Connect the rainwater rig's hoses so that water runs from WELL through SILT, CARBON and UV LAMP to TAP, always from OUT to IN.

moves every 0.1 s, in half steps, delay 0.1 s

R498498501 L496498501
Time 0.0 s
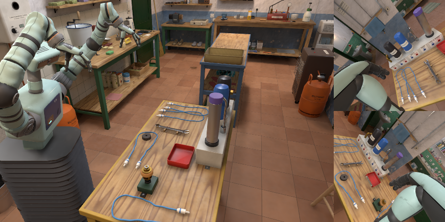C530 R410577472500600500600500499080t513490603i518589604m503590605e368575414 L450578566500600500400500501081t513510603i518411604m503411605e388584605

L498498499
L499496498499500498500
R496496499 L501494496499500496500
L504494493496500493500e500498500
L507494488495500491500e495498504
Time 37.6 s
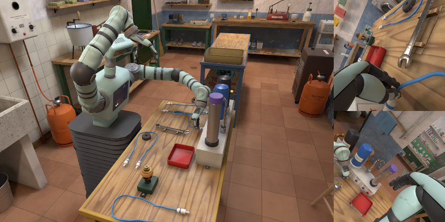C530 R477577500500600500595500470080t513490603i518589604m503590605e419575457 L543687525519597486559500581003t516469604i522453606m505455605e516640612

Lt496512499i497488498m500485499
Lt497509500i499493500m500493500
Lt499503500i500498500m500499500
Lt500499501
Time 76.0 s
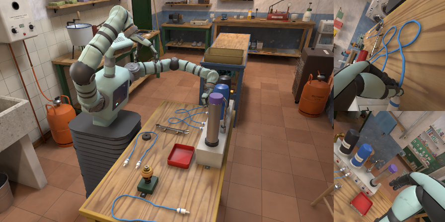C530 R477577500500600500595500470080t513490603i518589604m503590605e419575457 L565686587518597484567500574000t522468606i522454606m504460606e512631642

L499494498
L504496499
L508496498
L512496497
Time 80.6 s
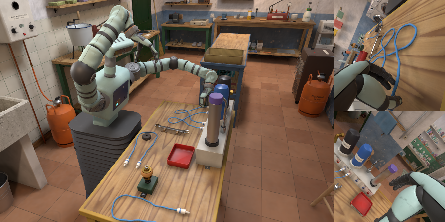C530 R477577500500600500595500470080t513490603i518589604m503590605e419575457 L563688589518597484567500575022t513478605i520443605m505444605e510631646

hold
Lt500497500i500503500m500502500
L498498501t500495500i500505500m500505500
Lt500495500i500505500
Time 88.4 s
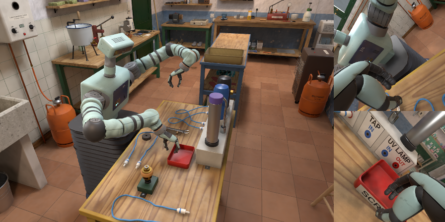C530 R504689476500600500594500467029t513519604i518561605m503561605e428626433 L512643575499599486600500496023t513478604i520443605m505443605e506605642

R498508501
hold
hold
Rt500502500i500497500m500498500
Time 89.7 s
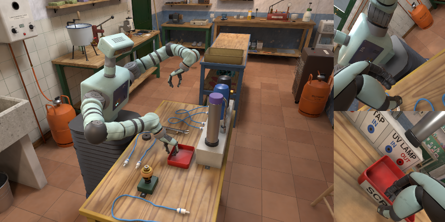C530 R504692476500600500594500467010t513526604i518548606m504549605e429628433 L512643575499599486600500496023t513478604i520443605m505443605e506605642

Rt500504500i500494499m500495500
Rm500495500
Rt500504501i500499500
Rt500501500m500499500
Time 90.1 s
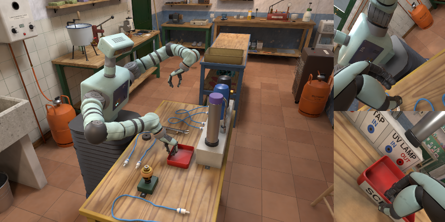C530 R504692476500600500594500467001t513529604i518543605m503543606e429628433 L512643575499599486600500496023t513478604i520443605m505443605e506605642

Rt500506498i499495498m500498499
Rt501513494i499490495m500496497
Rt502518492i499487494m500494496
Ri499489495
Rm501494497
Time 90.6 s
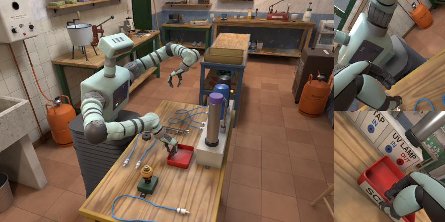C530 R504692476500600500594500467000t513531604i519541605m503542604e429628433 L512643575499599486600500496023t513478604i520443605m505443605e506605642

hold
hold
hold
hold
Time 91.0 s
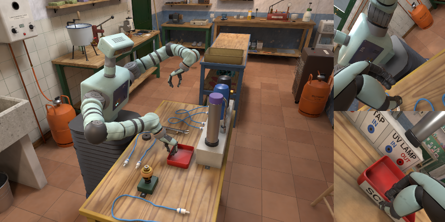C530 R504692476500600500594500467000t513532604i517542605m504542605e429628433 L512643575499599486600500496023t513478604i520443605m505443605e506605642

R498494501
hold
hold
hold
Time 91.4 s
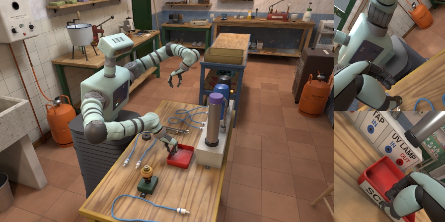C530 R504692476500600500594500467000t513532604i517542605m504542605e429628433 L512643575499599486600500496023t513478604i520443605m505443605e506605642

R491496498500494500500
R484496496500486500500
R477496494500482500500
R474496491500478500500
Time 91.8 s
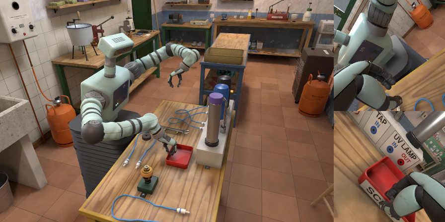C530 R501692475500600500597500475000t513532604i517542605m504542605e424627432 L512643575499599486600500496023t513478604i520443605m505443605e506605642

R474496491500474500500
R474496491500474500500
R474496491500476500500
R474498491500476500500
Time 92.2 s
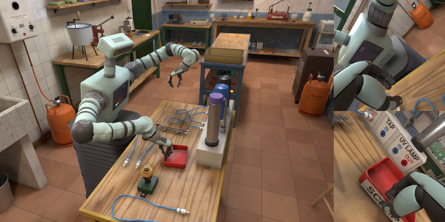C530 R496692472500600500600500492000t513532604i517542605m504542605e418625431 L512643575499599486600500496023t513478604i520443605m505443605e506605642

R477496492500480500500
R484496494500486500500
hold
hold
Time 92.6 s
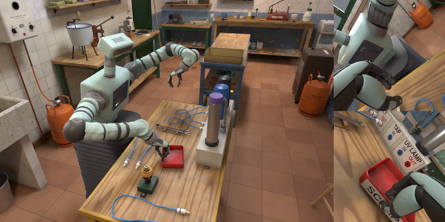C530 R493692470500600500600500505000t513532604i517542605m504542605e411623430 L512643575499599486600500496023t513478604i520443605m505443605e506605642

R499496502
hold
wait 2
R498496501500494500500
R498498499500488500500
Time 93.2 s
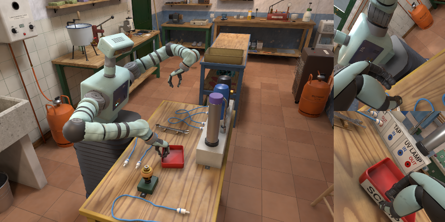C530 R493692471500600500600500506000t513532604i517542605m504542605e410623430 L512643575499599487600500496023t513478604i520443605m505443605e506605642

R498498499500488500500t500516494i499488495m500495498
R496496499500488500500
hold
Rt502517493i502487494
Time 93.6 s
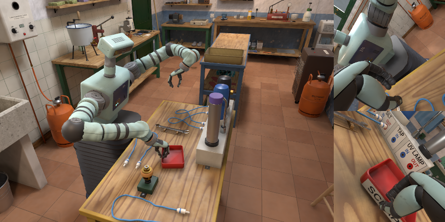C530 R492692470500600500599500514000t512531604i514542605m504541605e409622430 L512643575499599487600500496023t513478604i520443605m505443605e506605642

hold
hold
Rt501517493i499489495m500496498
hold
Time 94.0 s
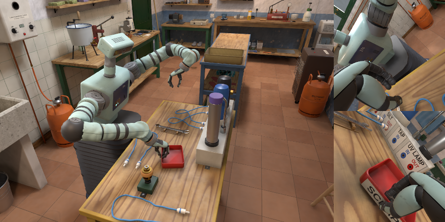C530 R492692470500600500599500515000t513531604i518542605m504541605e409622430 L512643575499599487600500496023t513478604i520443605m505443605e506605642

R499498502
Ri501488495
hold
R499496502
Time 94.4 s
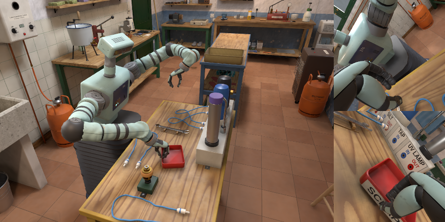C530 R492692470500600500599500515000t513531604i519542605m503541605e409622430 L512643575499599487600500496023t513478604i520443605m505443605e506605642

Ri496492497
Ri495495498
R501498502
R502498501500502500500t501514495m500496497
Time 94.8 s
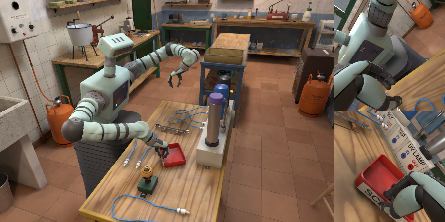C530 R492692470500600500599500515000t513531604i519541605m503542605e409622430 L512643575499599487600500496023t513478604i520443605m505443605e506605642

Rt501504499i501497499m500498499
R499498502500502500500t501499500i502500500m501500500
Rt501498500i501501500m500501500
R499496502t500498500i501502501m500502500
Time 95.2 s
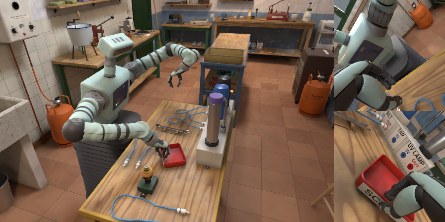C530 R493692470500600500599500514000t513530604i519541605m503543605e410623430 L512643575499599487600500496023t513478604i520443605m505443605e506605642

Rt500498500i501503501m500503500
Rt500496500i501509501m500508500
Rt500490500i501516500m500512500
Rt500492500i499514500
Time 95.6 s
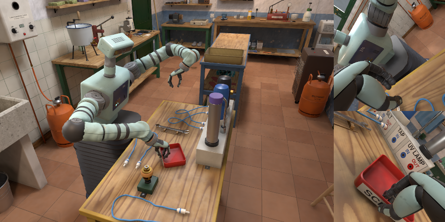C530 R493692470500600500599500513008t513526604i520545606m503548605e410623430 L512643575499599487600500496023t513478604i520443605m505443605e506605642

Rt500496500
Rt500501500i498504499
Rt500503500
R498492501t500502500
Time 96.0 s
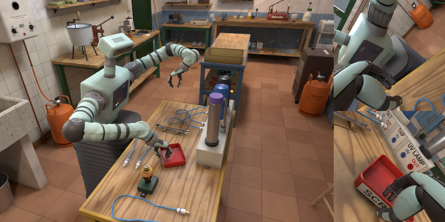C530 R493692470500600500599500513024t513520604i519557606m503556605e410623430 L512643575499599487600500496023t513478604i520443605m505443605e506605642

R498474501
R498450501500502500500
R498426499500512500500
R496410495500524500500
